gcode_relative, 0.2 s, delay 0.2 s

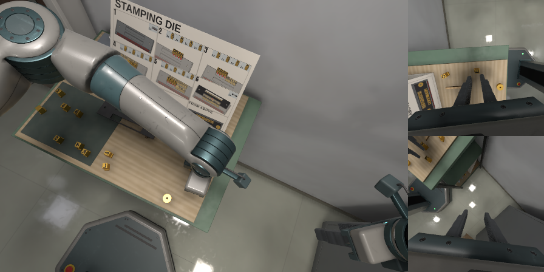R 511 -476 205, 0 1 -100, 61 -79 0, 50. L 498 -150 77, -1 1 -100, -99 -13 1, 25. Base. Camera 381 -155 717, 35 7 -94, 46 -88 10

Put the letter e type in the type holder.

T1 G91 G1 X-0.1 Y0.4 Z0.2
T2 G91 G1 X0.0 Y-0.1 Z0.0 A0.3 B-0.2 C-0.3 S25.0
